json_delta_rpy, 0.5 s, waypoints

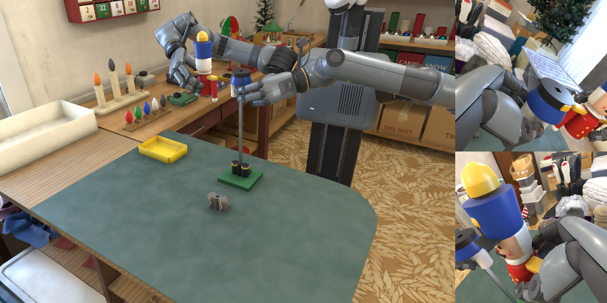R 474 -329 294, -3 82 -58, 100 3 -1, 42, tips 17 17 124, 26 76 125, 6 76 125, -14 43 56. L 487 -200 291, -9 -92 -37, -99 10 -1, 14, tips 16 -30 123, 25 -61 125, 6 -60 124, -14 -43 56. Camera 1259 127 604, -77 -38 -51, -43 90 -1

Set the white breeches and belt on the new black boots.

{"right": {"position": {"x": -0.3, "y": -0.1, "z": 0.5}, "grip": 0.29, "thumb": {"thumb_x": 1.2, "thumb_y": 14.0, "thumb_z": -2.0}, "index": {"index_x": 0.0, "index_y": -6.1, "index_z": -0.8}, "middle": {"middle_x": 0.0, "middle_y": -6.9, "middle_z": -2.0}, "ring": {"ring_x": 0.1, "ring_y": 0.0, "ring_z": -0.1}}, "left": {"position": {"x": -0.6, "y": 0.4, "z": -11.6}, "grip": 0.00, "thumb": {"thumb_x": 1.4, "thumb_y": -11.0, "thumb_z": -2.8}, "index": {"index_x": 0.1, "index_y": 4.8, "index_z": -1.6}, "middle": {"middle_x": 0.0, "middle_y": 5.8, "middle_z": -2.3}, "ring": {"ring_x": 0.2, "ring_y": 0.4, "ring_z": 0.4}}}
